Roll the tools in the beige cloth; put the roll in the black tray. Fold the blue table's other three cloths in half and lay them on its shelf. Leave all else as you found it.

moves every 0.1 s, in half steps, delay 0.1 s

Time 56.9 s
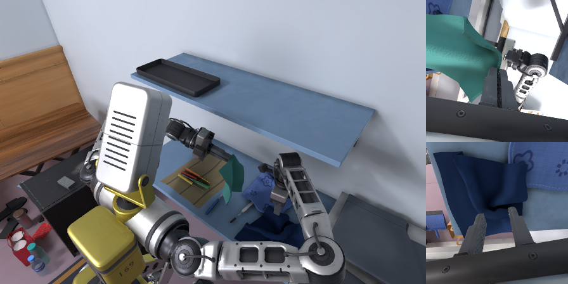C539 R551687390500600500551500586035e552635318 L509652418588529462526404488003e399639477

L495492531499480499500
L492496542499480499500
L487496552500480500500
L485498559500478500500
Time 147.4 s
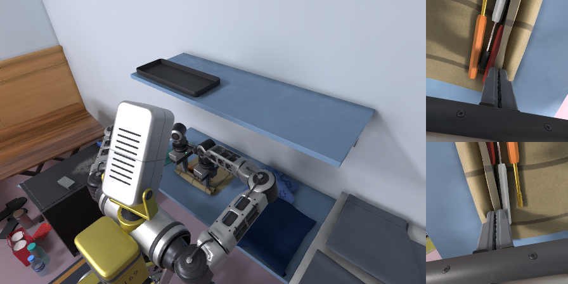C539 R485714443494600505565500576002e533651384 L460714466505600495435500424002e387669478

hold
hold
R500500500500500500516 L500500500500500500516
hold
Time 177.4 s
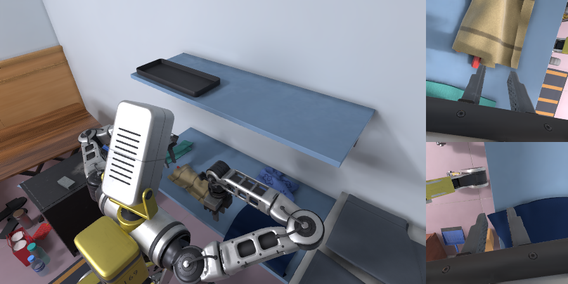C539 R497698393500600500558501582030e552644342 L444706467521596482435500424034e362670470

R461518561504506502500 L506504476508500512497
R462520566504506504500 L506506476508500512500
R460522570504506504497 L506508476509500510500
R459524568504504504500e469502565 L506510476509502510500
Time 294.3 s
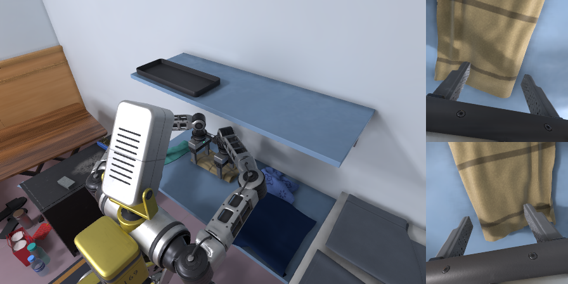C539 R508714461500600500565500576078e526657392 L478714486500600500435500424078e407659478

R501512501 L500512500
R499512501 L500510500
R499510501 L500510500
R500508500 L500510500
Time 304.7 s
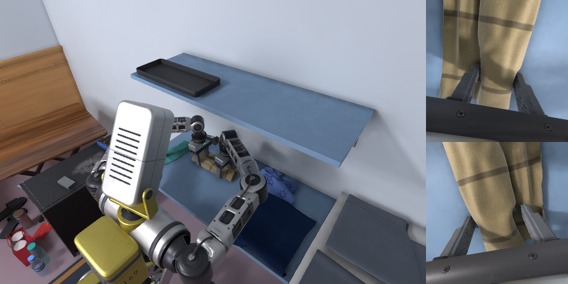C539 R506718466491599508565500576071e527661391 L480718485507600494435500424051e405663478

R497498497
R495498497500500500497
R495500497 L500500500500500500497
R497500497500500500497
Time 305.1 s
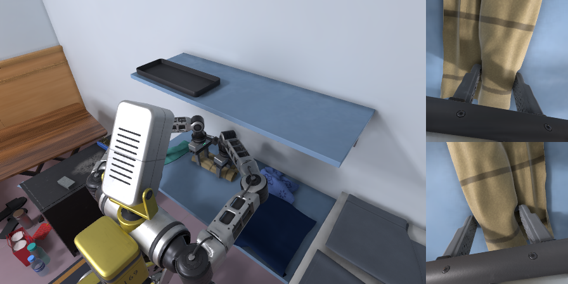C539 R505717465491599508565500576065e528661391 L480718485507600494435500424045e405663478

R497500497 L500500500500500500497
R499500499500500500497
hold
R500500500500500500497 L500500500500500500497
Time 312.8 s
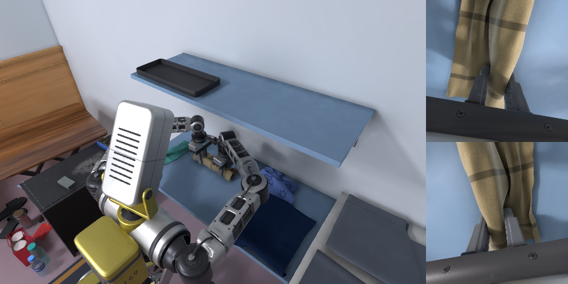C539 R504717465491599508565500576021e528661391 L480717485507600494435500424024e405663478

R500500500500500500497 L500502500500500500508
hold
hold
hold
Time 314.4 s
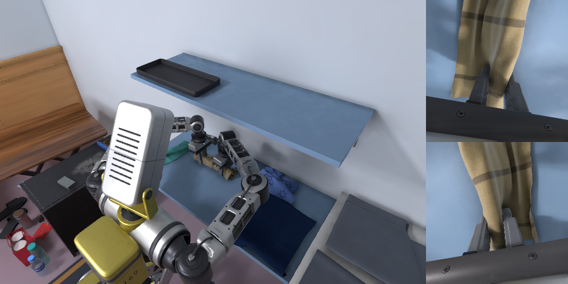C539 R504717465491599508565500576019e528660391 L480717485507600494435500424022e405663478

R500486500 L500486500
R499486499e497484500 L499484499
R499482499 L497482497500500500508
R497478497 L497478497e499484499
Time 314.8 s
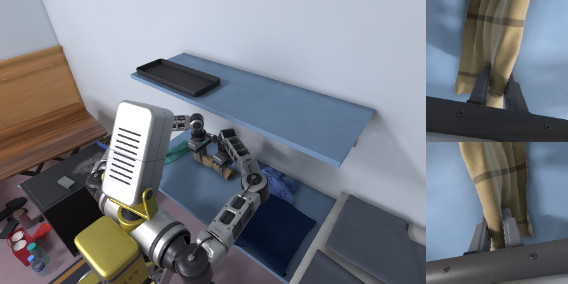C539 R504714464491599508565500576018e528658390 L480714484507600494435500424021e405662478

R496476496500500500497 L496474496
R493472493500500500496 L493474493500500500497
R492470491500500500508 L492474491
R491472490 L491474490499500501497
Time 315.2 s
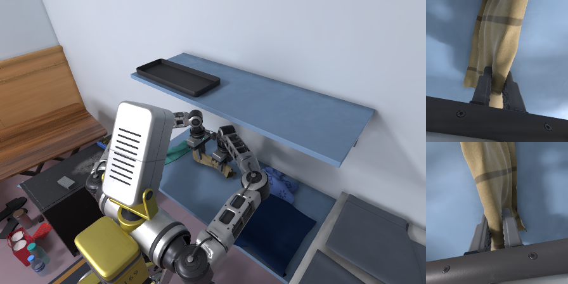C539 R503709463491599508565500576017e528655390 L479709483507600495435500424017e403659478

R489478488 L489476488
R488482487 L488482487
R483486481 L484486482
R477490475 L479488476
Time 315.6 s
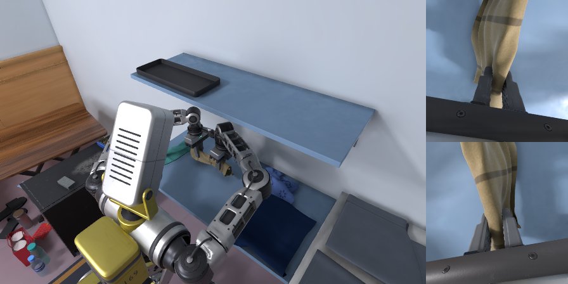C539 R501704461491599508565500576017e529652388 L477704481507600494435500424016e401657478

R472490469 L472490469
R468490464 L468492464
R467492460499500501500 L466492461e466492498
R467492460 L466492461e468490497
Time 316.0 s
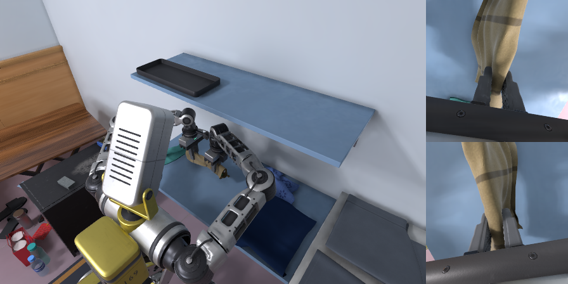C539 R495702454491599508565499576017e532649385 L471702474507600494435500424016e396656478

R470494463 L470494463
R472496469 L472496469
R480496478 L480496478
R487496485 L487496485
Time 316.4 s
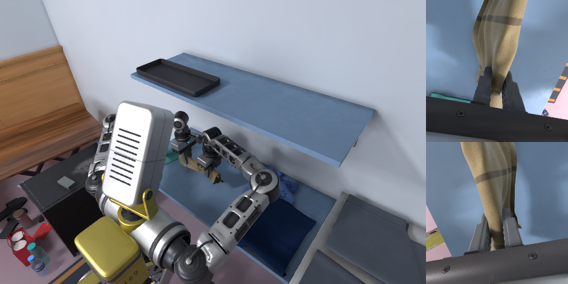C539 R488700446491599508565500576017e534647382 L464700466507600494435500424016e389655477

R493498493 L493498493
hold
hold
hold
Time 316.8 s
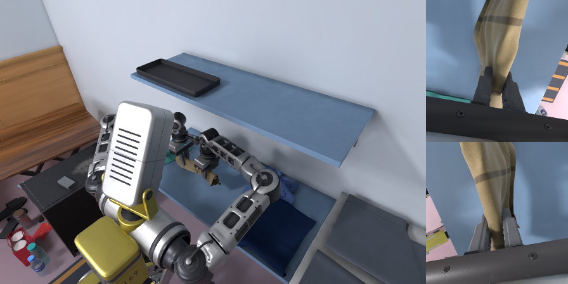C539 R486700444491599508565500576017e534647381 L462700464507600494435500424016e388655477

hold
hold
hold
hold
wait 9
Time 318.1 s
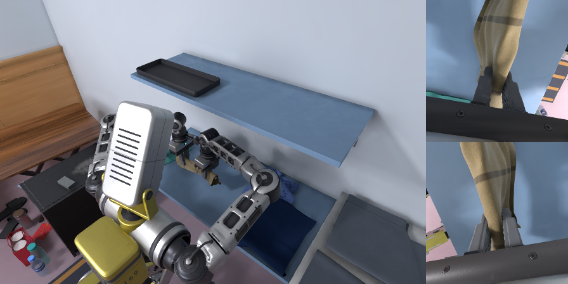C539 R486700444491599507565500576017e534647381 L462700464506600494435500424016e388655477

hold
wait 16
B499500501
B498500503
L500500500 B496500504
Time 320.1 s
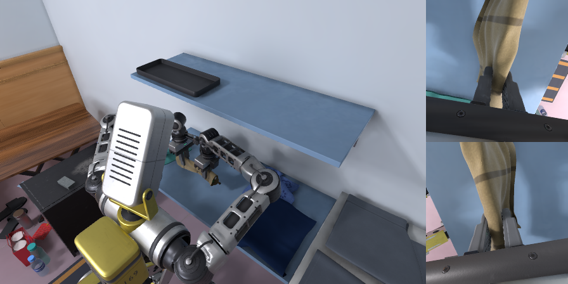C539 R486700444491599507565500576017e534647381 L462700464506600494435500424016e387655477

B495500506
B493500508
B492500510
B491500511
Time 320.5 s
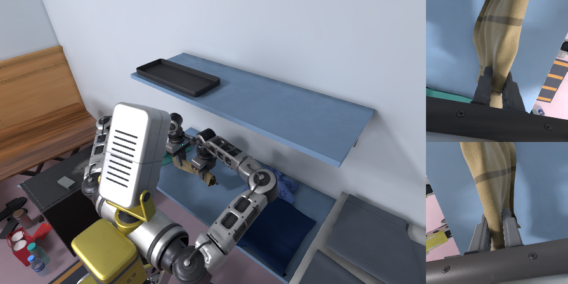C539 R483700443491599507563500577017e532647382 L458700462507600494437500423016e384655474

B491500511
B491500511
B490500512
B490500512
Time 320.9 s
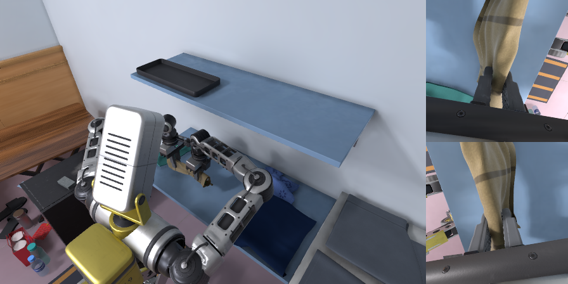C539 R477700441490599507561500579017e529647382 L452700460507600494440500420016e377655470

B491500511
B491500511
B492500510
B493500508
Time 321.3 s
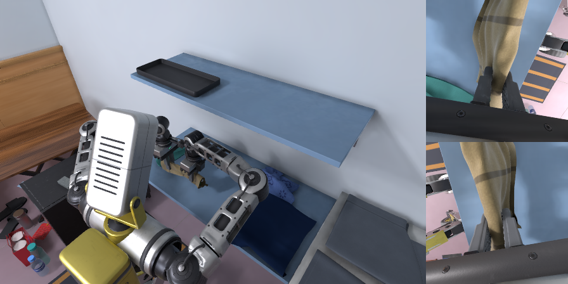C539 R471700440490599507558500582017e525647382 L445700457507600495442500418016e371655464

B495500506
B496500505
hold
B499500501
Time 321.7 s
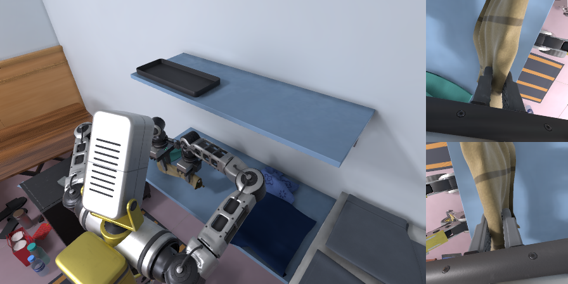C539 R468700439490599506556500583017e523647382 L442700456507600495444500417016e367655461

B499500501
B497500503
B496500505
B494499507
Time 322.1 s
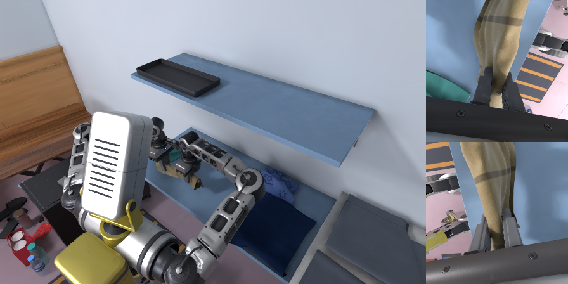C539 R467700438490599506556500583017e522647382 L441700455507600495444500417016e366655460

B493499509
B492500510
B491500511
B491500511
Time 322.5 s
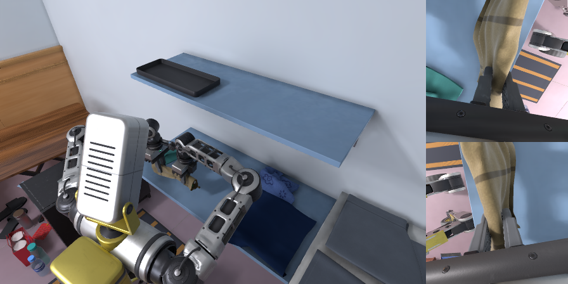C539 R463700437490599506554500584017e520647382 L436700453507600495447500415016e362655456

B490500512
B490500512
B490500512
B491500511
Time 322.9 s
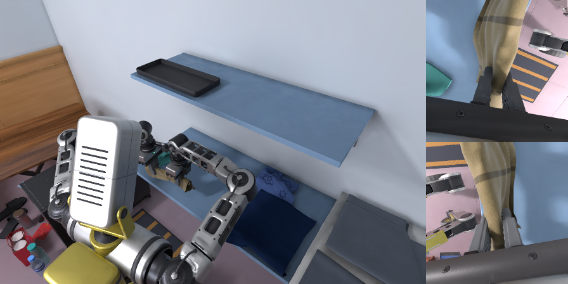C539 R457700435490599506550500586017e516647382 L430700450508600495450500413016e355655450

B492500510
B493500509
B494500508
B495500506
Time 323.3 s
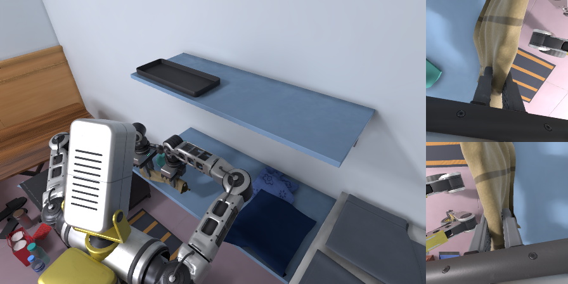C539 R453700433489599505548500588017e513647382 L425700447508600495453500412016e350655445

B496500504
hold
B499500502
B497500504
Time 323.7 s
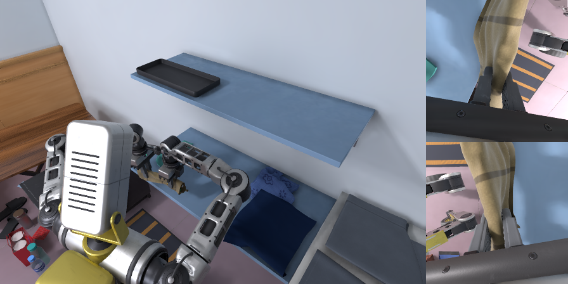C539 R451700432489599505547500588017e512647382 L423700446508600496454500411016e348655442

B496500505
hold
hold
hold
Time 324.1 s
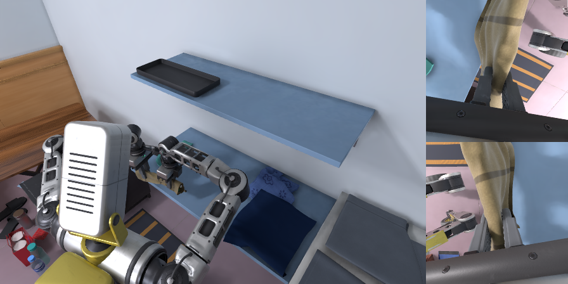C539 R450700431489599505546500589017e511647382 L422700445508600496454500411016e346655440

hold
hold
hold
hold
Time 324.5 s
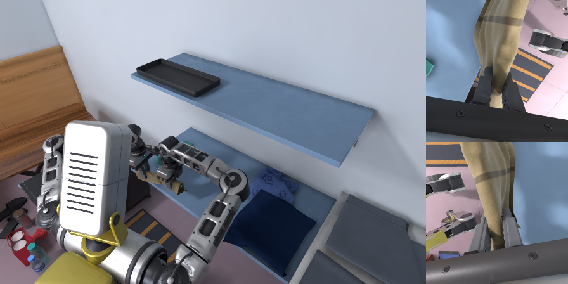C539 R450700431489599505546500589017e511647382 L422700445508600496454500411016e346655441

hold
hold
hold
hold
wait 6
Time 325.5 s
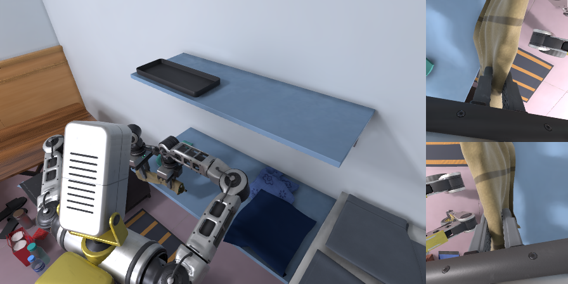C539 R450700431489599505546500589017e511647382 L422700445508600496454500411016e346655441

hold
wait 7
R500498500 L500498500
R500492500e500492500 L500492500e500492500
R500484500e500484500 L500484500e500484500
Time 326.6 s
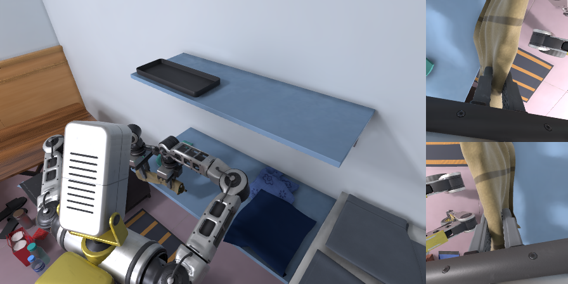C539 R450700431489599505546500589017e511647382 L422700445508600496454500411016e346655441

R500476500e500476500 L500476500e500476500
R500468500e500468500 L500470500e500468500
R500460500e500460500 L500462500e500462500
R500454500e500456500 L500454500e500458500
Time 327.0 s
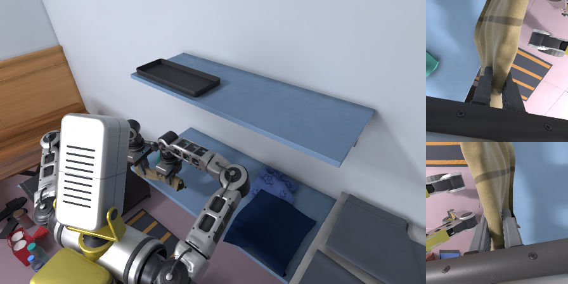C539 R450693431489599505546500589017e511642382 L422693445508600496454500411016e346650441

R500448500e499454499 L500448500e500454500
R500452500e499456499 L500452500e501456499
R499462499e500464500 L500462500e500462500
R500464500e501464501 L500464500e500464500
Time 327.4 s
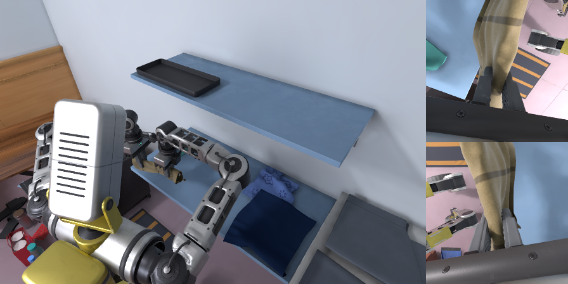C539 R450683431489599505546500589017e510632381 L422683445508600496454500411016e346640440

R500458500e500458500 L500458500e500460500
R500460500e500460500 L500460500e500460500
R500460500e500460500 L500460500e500460500
R500462500e500460500 L500462500e500460500
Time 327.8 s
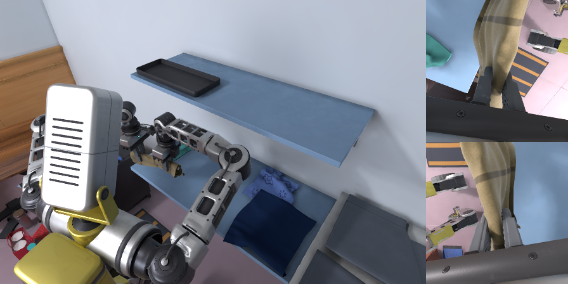C539 R450674431489599505546500589017e510623381 L422674445508600496454500411016e346631441

R501460499e500460500 L500460500e500460500
R500460500e500462500 L500460500e500460500
R500460500e500462500 L500462500e500460500
R500462500e500462500 L500464500e500462500
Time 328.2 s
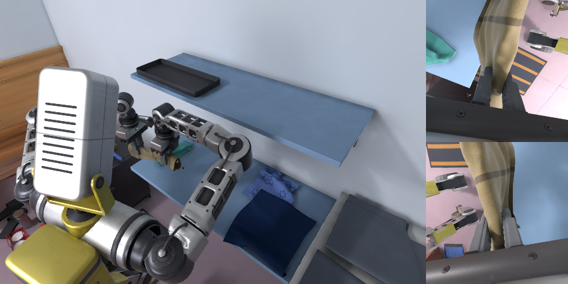C539 R450665431489599505546500589017e510614381 L422665445508600496454500411016e346622441

R500464500e500462500 L500462500e500464500
R500464500e500462500 L500462500e500464500
R500462500e500462500 L500464500e500462500
R500462500e500462500 L500464500e500462500
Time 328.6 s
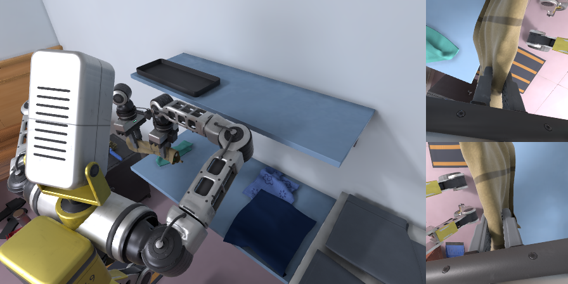C539 R450657431489599505546500589017e510606381 L422657445508600496454500411016e346614441

R500460500e500462500 L500460500e500462500
R500462500e500462500 L500462500e500462500
R500462500e500462500 L500462500e500462500
R500464500e500462500 L500464500e500462500
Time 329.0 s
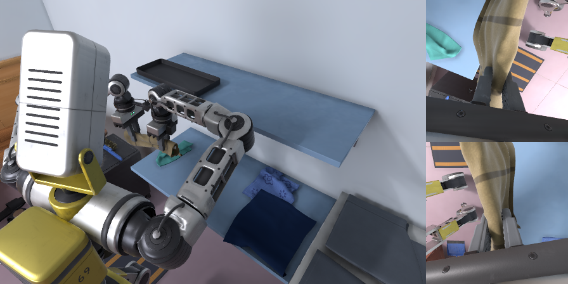C539 R450648431489599505546500589017e510597381 L422648445508600496454500411016e346606441

R499462499e500462500 L500462500e500462500
R499462499e500462500 L500462500e500462500
R500460500e500462500 L500462500e500462500
R500462500e500462500 L500462500e500462500
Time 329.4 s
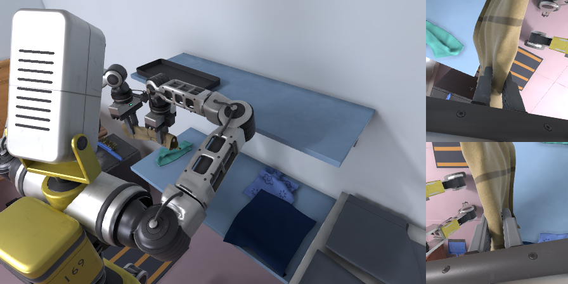C539 R450640431489599505546500589017e510589381 L422640445508600496454500411016e346597441

R500462500e500462500 L500462500e500462500
R500462500e500462500 L500462500e500462500
R500462500e500462500 L500464500e500462500
R500466500e501464501 L500466500e500464500
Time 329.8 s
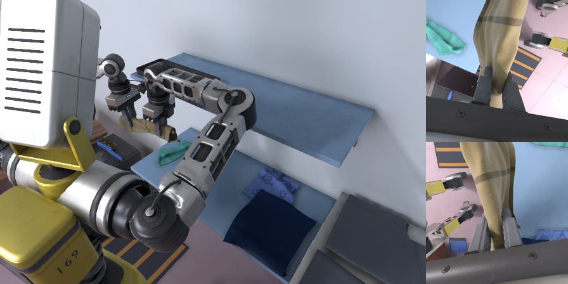C539 R450631431489599505546500589017e510580381 L422631445508600496454500411016e346589441

R500474500e501468501 L500472500e499466501
R500482500e503476500 L500482500e499476501
R500490500 L500490500e500488500
hold
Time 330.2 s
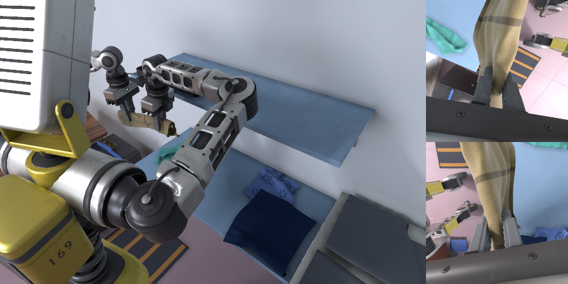C539 R450626431489599505546500589017e511573382 L422626445508600496454500411016e346582441

hold
hold
hold
hold
hold
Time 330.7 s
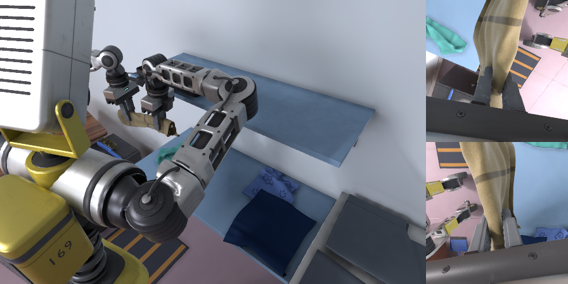C539 R450626431489599505546500589017e511573382 L422626445508600496454500411016e346581441

hold
hold
hold
hold
hold
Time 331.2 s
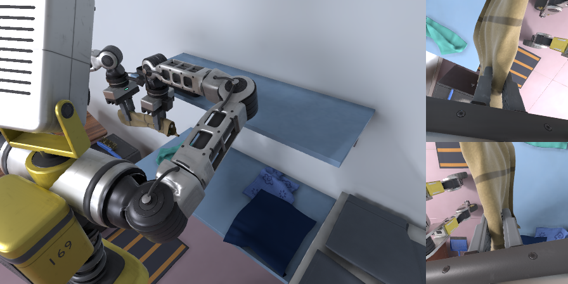C539 R450626431489599505546500589017e511573382 L422626445508600496454500411016e346581441

hold
hold
hold
hold
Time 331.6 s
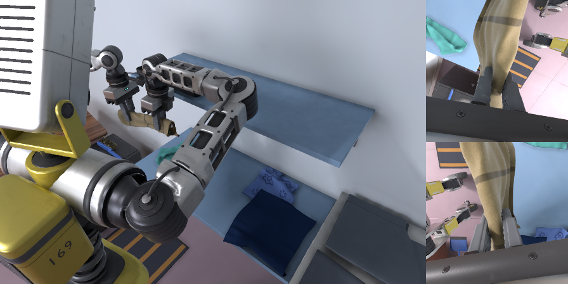C539 R450626431489599505546500589017e511573382 L422626445508600496454500411016e346581441

hold
hold
hold
hold
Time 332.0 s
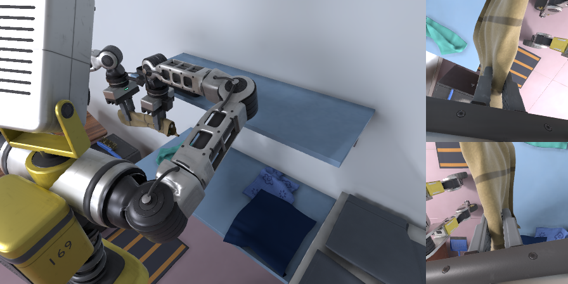C539 R450626431489599505546500589017e511573382 L422626445508600496454500411016e346581441

hold
hold
hold
hold
hold
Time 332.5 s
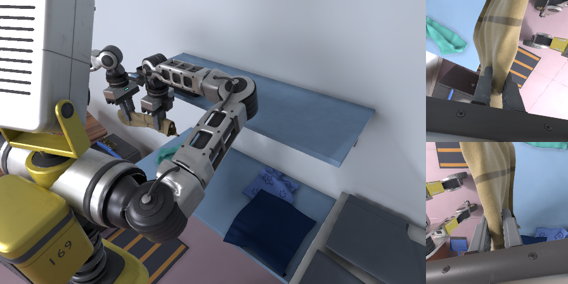C539 R450626431489599505546500589017e511573382 L422626445508600496454500411016e346581441

hold
hold
hold
hold
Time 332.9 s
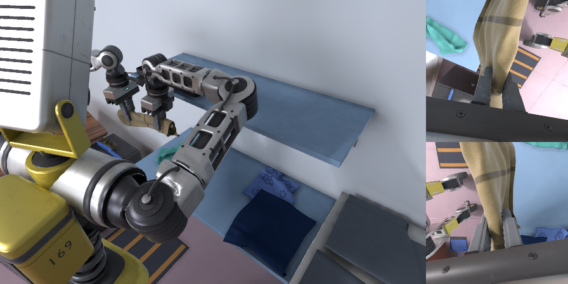C539 R450626431489599505546500589017e511573382 L422626445508600496454500411016e346581441

hold
hold
hold
hold
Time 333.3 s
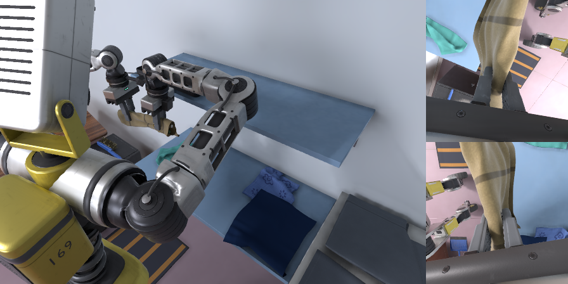C539 R450626431489599505546500589017e511573382 L422626445508600496454500411016e346581441

hold
hold
hold
hold
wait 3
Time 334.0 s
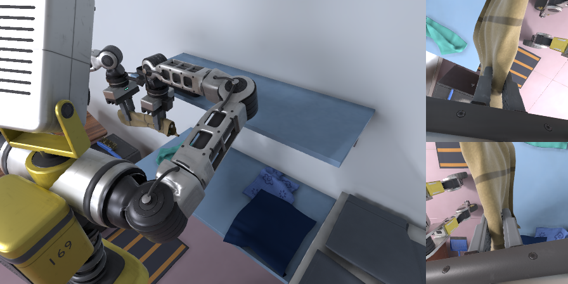C539 R450626431489599505546500589017e511573382 L422626445508600496454500411016e346581441

hold
R500488503503500497500 L501490504503500497500
R501476507507502496500 L501476510507502496500
R501460510512504495500 L503462516512504495500
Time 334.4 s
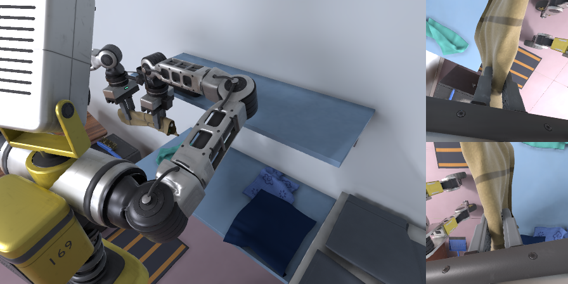C539 R450624432491599507546498589017e510572382 L422624446509600497454502411016e346581440

R503450513515504492500 L506452522515504492500
R503446516516504491500 L507446523516504491500
R503446519516504491500 L506448524516504491500
R502450517515504492500 L506452524515504492500
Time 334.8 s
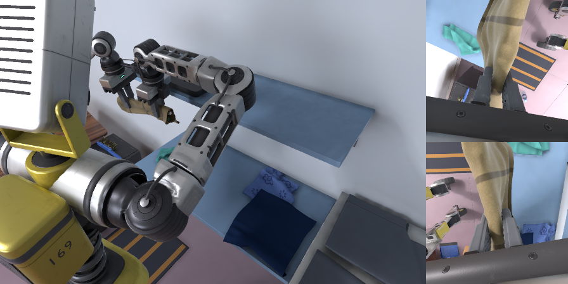C539 R450614435497598518549486586017e509566380 L423614450515599508452514414016e345578439

R502456517515506492500 L506456524515506492500
R502458520513508491500 L506456524513506491500
R500456518512508492500 L504456526513506491500e493484493
R502458520512508492500 L507460529513508491500
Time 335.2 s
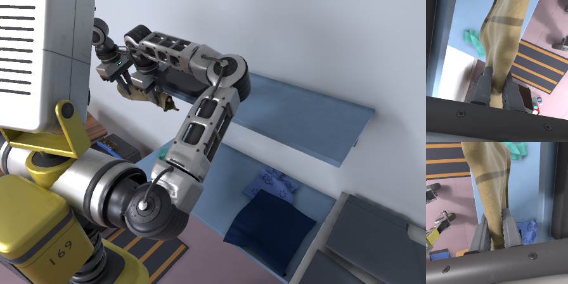C539 R451604439504596528551474582017e505560379 L424604456522596517449526418016e345575439

R503462521513508491500 L508462530513508491500
R506468524513508491500 L509468532512506492500
R505474527512508492500 L511472536512508492500
R509476535512510492500 L516476545513510491500
